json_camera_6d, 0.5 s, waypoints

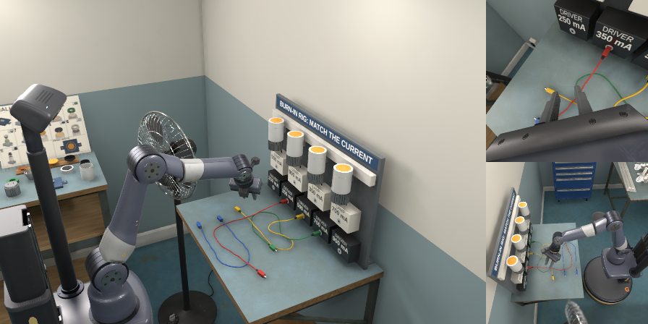R 25 129 1707, 16 50 85, 96 12 -25, 31. Base. Camera 1901, -1 -88 -47
{"arm": {"position": [0.025, 0.129, 1.707], "rotation": [0.229, -0.857, 0.461, 0.961, 0.122, -0.249], "gripper": 0.031}, "base": [0.000, 0.000, 0.000]}

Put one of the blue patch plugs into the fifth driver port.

{"arm": {"position": [-0.052, 0.148, 1.684], "rotation": [-0.227, -0.919, 0.322, 0.954, -0.144, 0.262], "gripper": 0.031}, "base": [0.000, 0.000, 0.000]}
